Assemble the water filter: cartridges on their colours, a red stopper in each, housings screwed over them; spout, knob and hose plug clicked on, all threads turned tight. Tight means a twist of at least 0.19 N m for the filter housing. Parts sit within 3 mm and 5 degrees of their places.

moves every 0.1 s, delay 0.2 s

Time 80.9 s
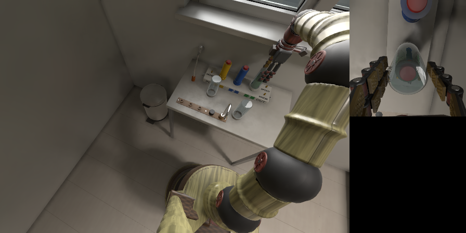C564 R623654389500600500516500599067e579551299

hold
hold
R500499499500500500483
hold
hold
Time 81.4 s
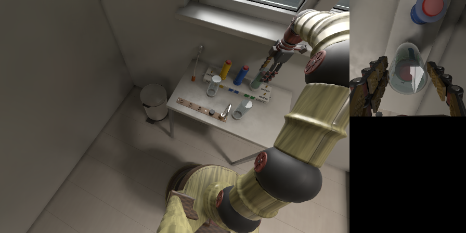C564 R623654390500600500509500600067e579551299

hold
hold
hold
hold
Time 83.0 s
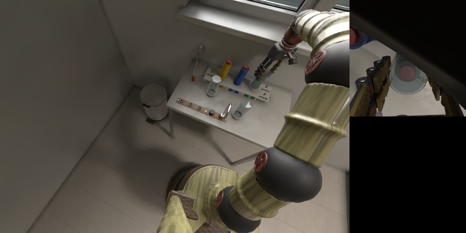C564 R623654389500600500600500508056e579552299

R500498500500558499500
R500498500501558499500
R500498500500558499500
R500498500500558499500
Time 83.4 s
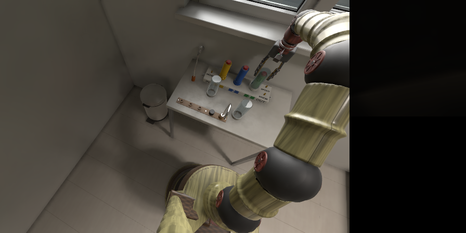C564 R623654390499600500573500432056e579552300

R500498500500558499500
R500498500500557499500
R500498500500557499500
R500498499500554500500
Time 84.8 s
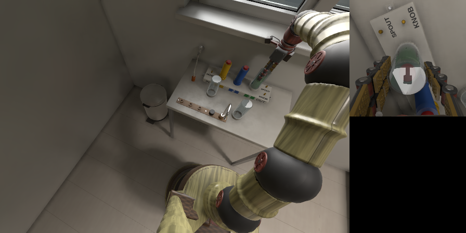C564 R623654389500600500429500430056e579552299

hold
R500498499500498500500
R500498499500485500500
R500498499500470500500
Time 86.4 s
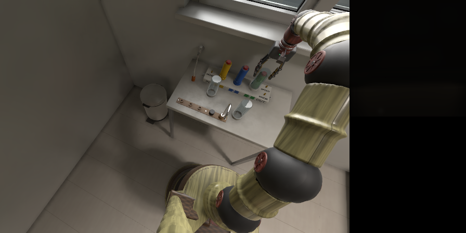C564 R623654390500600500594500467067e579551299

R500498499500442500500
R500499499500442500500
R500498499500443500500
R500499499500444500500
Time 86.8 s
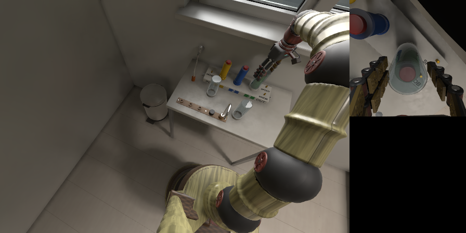C564 R623654390500600500588500547067e579552299

R500498499500450500500
R500498499500459500500
R500498499500476500500
hold
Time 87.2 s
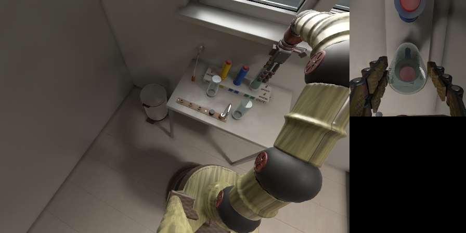C564 R623654390500600500529500596067e579552299

hold
hold
R499498499500500500482
hold
R500498499
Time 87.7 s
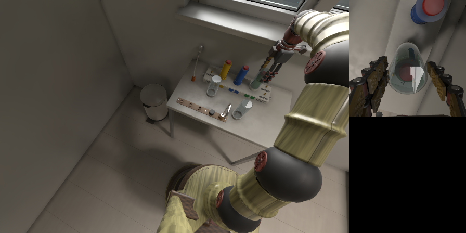C564 R623654390500600500509500600068e579552299

hold
hold
hold
hold
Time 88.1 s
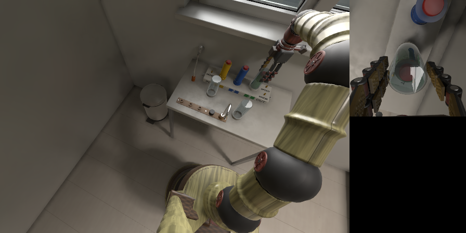C564 R623654390500600500508500600059e579552299

hold
hold
R500499499500500500504
R500499499500509500500
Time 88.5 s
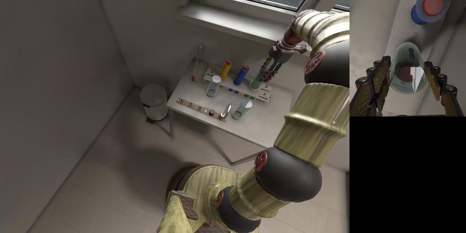C564 R623654390500600500508500600056e579552299

R500499499500523500500
R500499499500538500500
R500499499500549499500
R500499499500555499500
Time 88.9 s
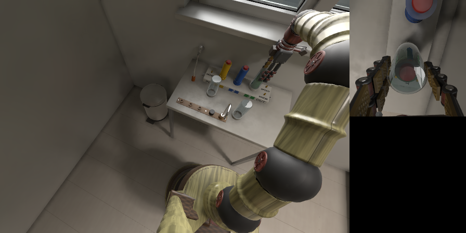C564 R623654390500600500537500593056e579552300

R500499499501557500500
R500499499501558500500
R500499499501558499500
R500499499500558499500
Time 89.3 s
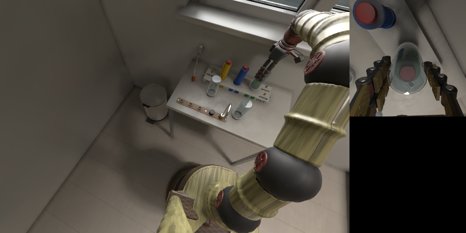C564 R623654389499600500588501548056e580552300

R500499500500558499500
R500499500500558499500
R500499500500558499500
R500499500500558499500
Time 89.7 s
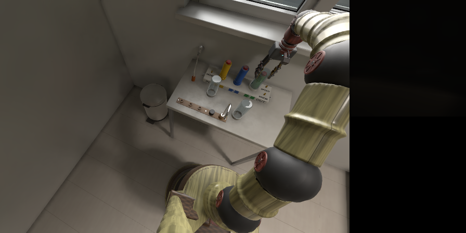C564 R623654390499600500595501467056e580552300

R500499500500558499500
R500499500500558499500
R500499500500558499500
R501499500500557499500
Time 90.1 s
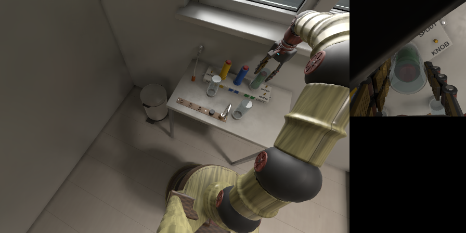C564 R623655390499600500540501408056e580552300

R501499500499557499500
R501499499499554499500
R501499499499547499500
R501499499500532500500
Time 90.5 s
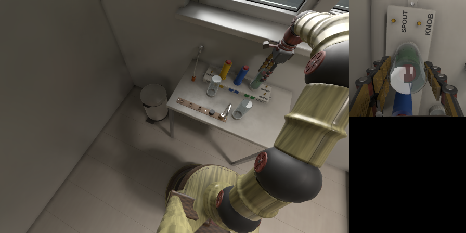C564 R623655390499600500460500408056e580552300

R501499499500515500500
R501499499500504500500
hold
hold
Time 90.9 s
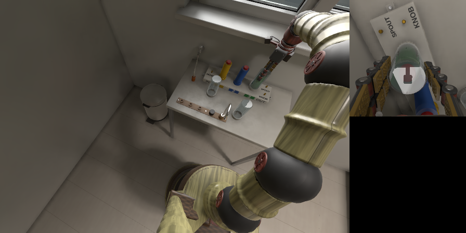C564 R623655390500600500429500430056e579552299

R501498499500500500511
hold
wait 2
R500499499
hold
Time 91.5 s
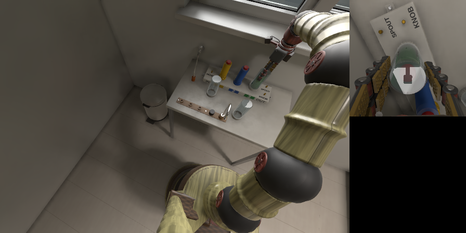C564 R623655390500600500428500430064e579552299

R499498499500491500500
R500498499500477500500
R500498499500462500500
R500499499500451500500
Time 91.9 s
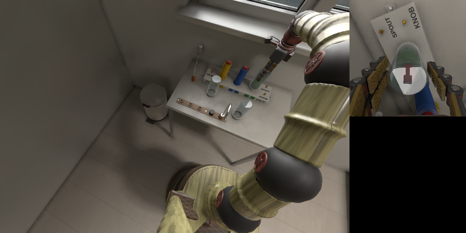C564 R623655390500600500432500427067e579552299

R500498499500445500500
R500498498500442500500
R500498499500442500500
R500499499500442500500
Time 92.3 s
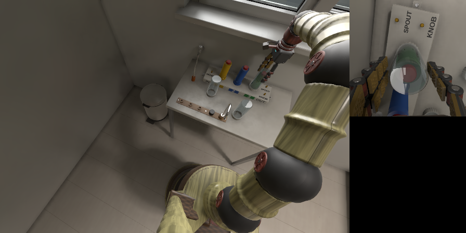C564 R623655390500600500489500401067e579552299

R500499499500442500500
R500499499500442500500
R500498499500443500500
R500498499500443500500
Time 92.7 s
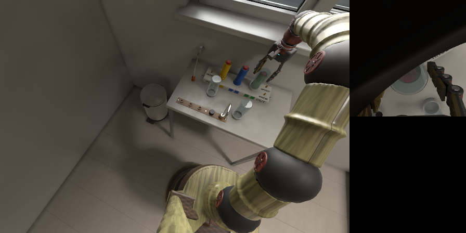C564 R623655390500600500566500425067e579552299

R500498499500442500500
R500498499500442500500
R500498499500442500500
R500499499500442500500
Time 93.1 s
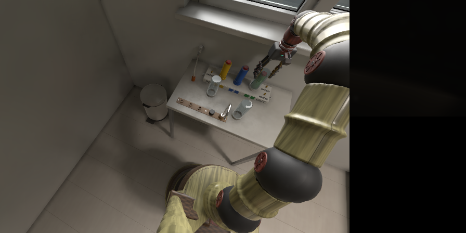C564 R623655390500600500600500497067e579552299

R500499499500442500500
R500499499500443500500
R500498499500447500500
R499498499500454500500
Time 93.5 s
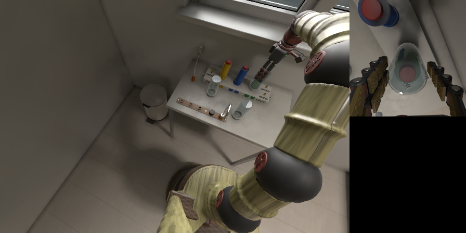C564 R623655390500600500562500579067e579552299

R499498499500467500500
R500498499500484500500
hold
hold
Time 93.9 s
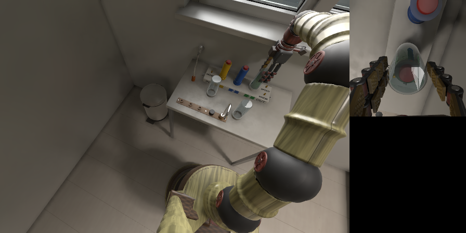C564 R623655390500600500512500599067e579552299

hold
R499498499500500500483
hold
hold
hold
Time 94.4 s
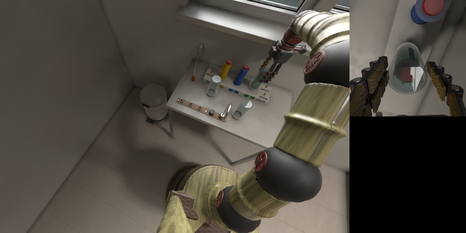C564 R623655390500600500508500600067e579552300

hold
hold
R500499499
hold
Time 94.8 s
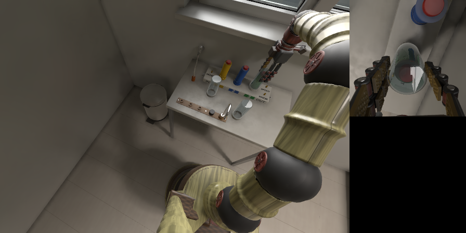C564 R623655390500600499508501600057e579552300

R500499499501500500493
R500499499501500500504
R500499499501508500500
R500499499501523500500
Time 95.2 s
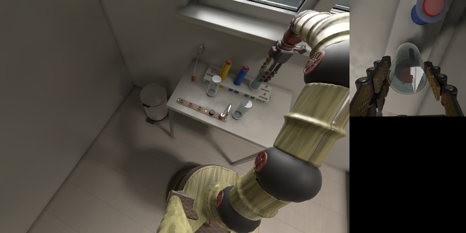C564 R623655390500600500508501600056e579552300

R500499499501538500500
R500499499501550500500
R500499499501556499500
R500499499500557499500
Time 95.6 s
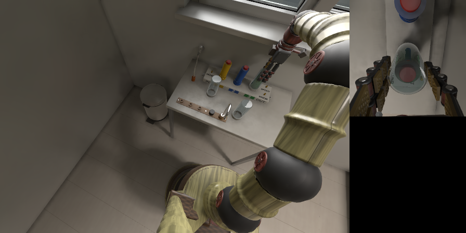C564 R623655390500600500545501589056e579552300

R500499499500557499500
R500499499501558499500
R500499499501558499500
R500499499501558499500
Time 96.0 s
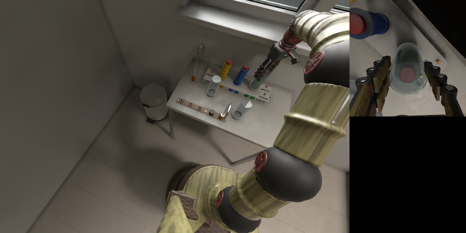C564 R623655390499600499596501528056e579552300

R500499499500558499500
R500499499500558499500
R500499499500558499500
R500499499500558499500
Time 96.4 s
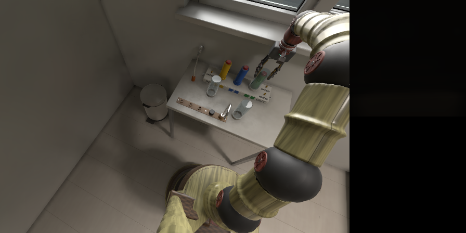C564 R623655390499600500580501440056e580552300

R500499499500558499500
R500499499500557499500
R500499499499557499500
R500499500499558499500
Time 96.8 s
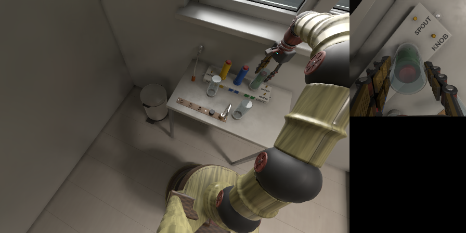C564 R623655390499600501520501402056e580552299

R500499500499554500500
R500499500499546500500
R500499500499532500500
R500499500499516500500
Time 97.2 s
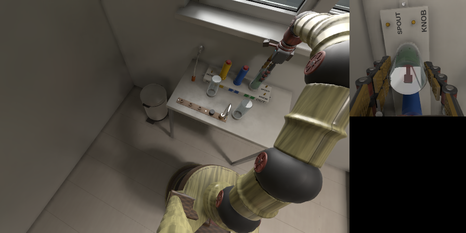C564 R623655390500600501440500420056e579552299

hold
hold
R500499499500500500511
hold
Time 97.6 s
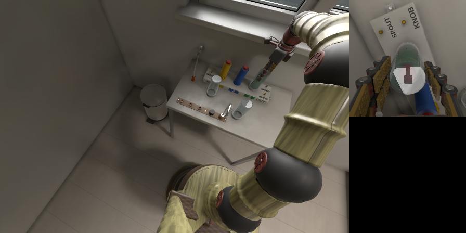C564 R623655390500600500428500430056e579552300

hold
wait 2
R500498499
R500498499500497500500
R500498499500484500500
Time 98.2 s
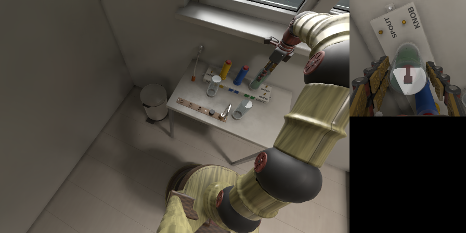C564 R623655390500600500429500430067e579552299

R500498499500470500500
R500498499500456500500
R500498499500447500500
R500498499500443500500
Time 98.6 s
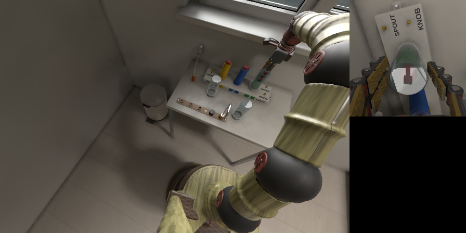C564 R623655390500600500445500416068e579552299

R500498499500442500500
R500499499499442500500
R500499499499442500500
R500499499500442500500
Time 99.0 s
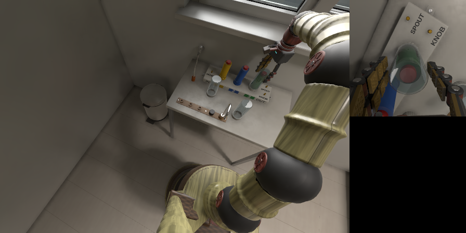C564 R623655390500600500520500402068e579552299

R500498499500443501500
R500498498500443500500
R500498499500442500500
R499498499500442500500
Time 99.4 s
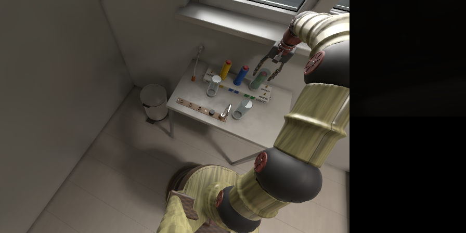C564 R623655390500600500586500448068e579552299

R500498499500442500500
R500499499500442500500
R500499499500442500500
R500498499500443500500
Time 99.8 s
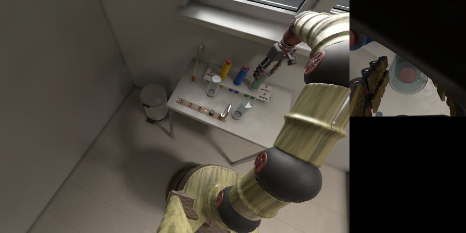C564 R623655390500600500596500528068e579552299

R500498499500444500500
R500498499500450500500
R500499499500459500500
R500498499500476500500
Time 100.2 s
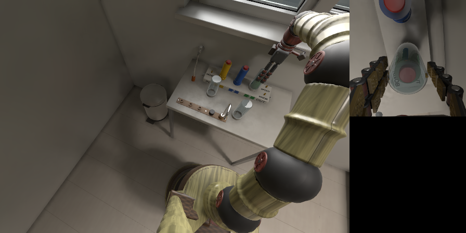C564 R623655390500600500545500589068e579552299

hold
R499498499
hold
hold
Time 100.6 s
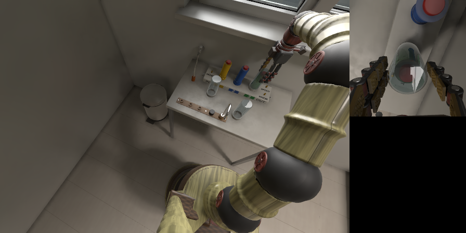C564 R623655390500600500508500600068e579552299

hold
R500498499500500500482
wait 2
R500499499
hold
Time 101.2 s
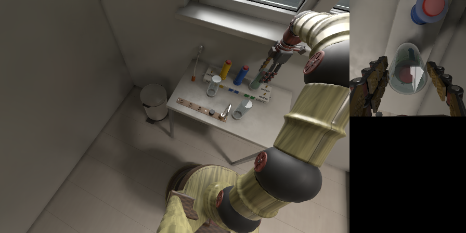C564 R623655390500600500509500600067e579552300

hold
hold
hold
R500499499501508500504
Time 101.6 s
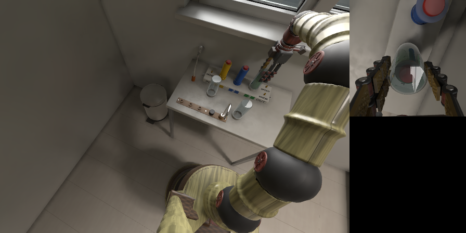C564 R623655390500600500509500600056e579552300

R500499499501523500500
R500499499501538500500
R500499499501550500500
R500499499501556500500
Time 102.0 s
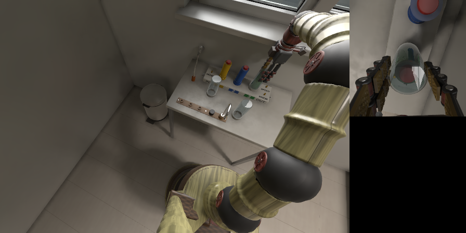C564 R623655390500600500522500597056e579552300

R500499499501558500500
R500499499500558499500
R500499499500558499500
R500499499501558499500
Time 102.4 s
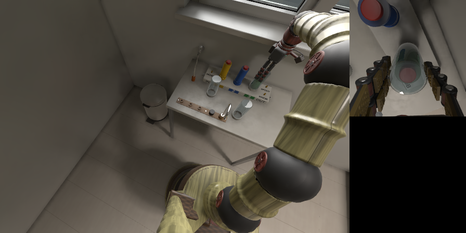C564 R623655390499600500583501555056e579552300

R500499499501558499500
R500499499501558499500
R500499499500558499500
R500499499500559499500
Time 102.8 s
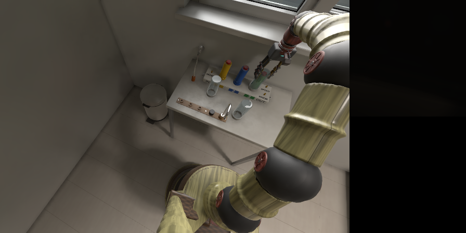C564 R623655390499600500597501476056e580552300

R500499499500559499500
R500499499500558499500
R500499499500558499500
R500499499500555499500
